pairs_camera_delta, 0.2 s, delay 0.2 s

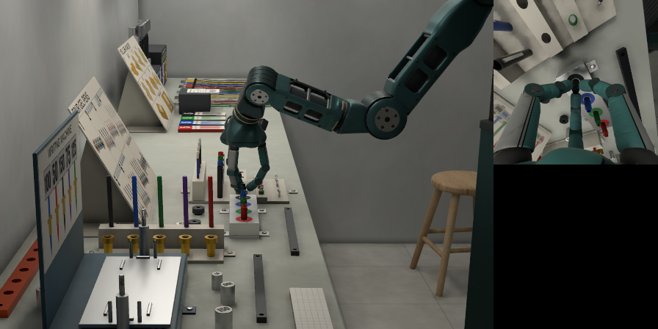R -8 45 1813, -1 97 25, 53 22 -82, 13, tips 0 -15 150, 13 7 151, -13 8 151. Base. Camera 564, 1 -97 -25

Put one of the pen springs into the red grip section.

position x=+9 y=-29 z=+2 rotation rx=+0.0 ry=+0.0 rz=-0.1 grip=-10 thumb thumb_x=+0 thumb_y=+1 thumb_z=+0 index index_x=-3 index_y=-2 index_z=-1 middle middle_x=+4 middle_y=-2 middle_z=-1 | base forward=+0 left=+0 turn_left=+0.0
